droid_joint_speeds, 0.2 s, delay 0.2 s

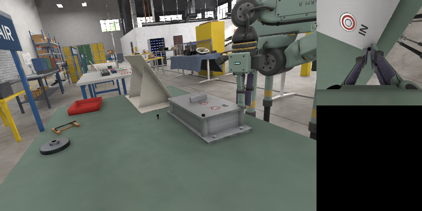R joints -75 110 67 133 60 92 25, 539 10 954, 0 0 -100, -100 -4 0, 8. Torso joints 615. Base. Camera 1068 248 1139, -60 -74 -30, -75 65 -12

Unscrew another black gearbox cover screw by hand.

[-0.01, 0.03, 0.01, 0.02, -0.02, -0.04, -2.22, 1.00, 0.003, 0.000, 0.000, 0.00]
